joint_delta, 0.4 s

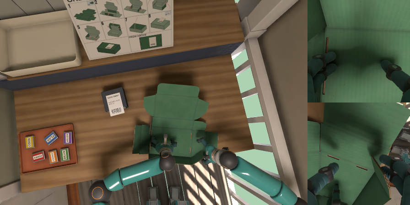R joints 90 63 -70 102 -92 70 40, 525 -147 57, 9 23 -97, -94 -29 -16, 72, tips 0 -45 145, 12 44 146, -12 46 146. L joints 91 40 -72 94 -124 81 -19, 573 52 22, 36 2 -93, -8 -100 -5, 79, tips 0 49 145, 12 -48 147, -12 -48 147. Torso joints 419. Base. Camera 624 115 1089, 14 -1 -99, 0 -100 1

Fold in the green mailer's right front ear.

R537392493399486518510499t500500500m500498500 L493496494492496492497505t500505501i500500500m500500501 B500500500
